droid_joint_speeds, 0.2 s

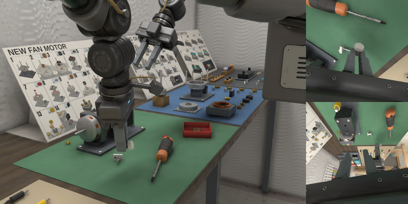R joints 106 31 -101 120 -43 0 87, 490 -29 219, 17 61 -77, -98 0 -21, 29. L joints 102 36 -118 128 -57 -6 15, 421 193 69, 4 -19 -98, -30 94 -19, 10. Torso joints 749. Base. Camera 57 739 345, 45 -85 -26, -89 -46 -1

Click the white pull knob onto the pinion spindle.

[0.00, 0.01, 0.00, 0.01, 0.00, -0.01, 0.00, 0.74, -0.02, -0.09, 0.37, -0.15, 0.32, 0.09, 1.49, 1.00, 0.003, 0.000, 0.000, 0.00]
